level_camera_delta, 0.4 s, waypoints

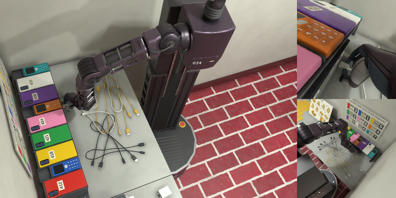R -232 1428 818, -35 93 -12, -42 -4 91, 7, tips 14 25 90, 15 52 92, 6 38 53, -8 36 47, -18 35 43. Base. Camera 1450, 11 84 53, 99 -12 0

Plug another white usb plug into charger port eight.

R506502501498501501505t500497500i500504500m500500500r500499500l501500500 B500500500
